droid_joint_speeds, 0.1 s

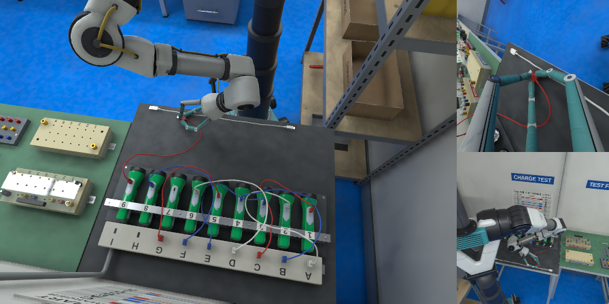R joints 32 56 -94 121 52 -109 27, 151 -379 813, -44 -56 -70, 43 54 -72, 13, tips 0 -10 200, 14 4 200, -13 4 199. Torso joints 519. Base. Camera 668 -429 1594, -39 17 -91, 40 92 0

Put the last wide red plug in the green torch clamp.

[0.00, 0.00, 0.00, 0.00, 0.00, 0.00, 0.00, 0.94, 0.000, 0.022, 0.000, 0.000, 0.000, 0.000, 0.000, 0.000, 0.000, 0.000, 0.000, 0.000, 0.00]
